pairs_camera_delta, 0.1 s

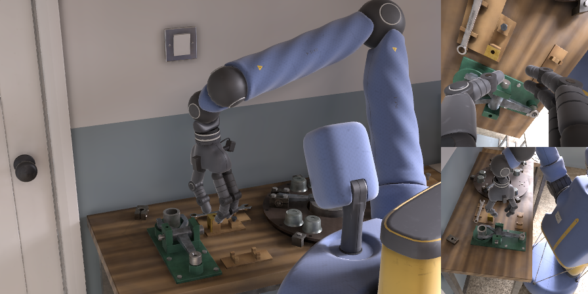R -14 151 1680, 8 93 37, 69 21 -69, 36, tips 0 -30 177, 15 29 178, -15 29 178. Camera 877, -1 -92 -38

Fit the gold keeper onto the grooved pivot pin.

position x=-2 y=-3 z=+14 rotation rx=-1.4 ry=-13.7 rz=-8.7 grip=+1 thumb thumb_x=+0 thumb_y=+0 thumb_z=+0 index index_x=+0 index_y=+0 index_z=+1 middle middle_x=+0 middle_y=+0 middle_z=+0
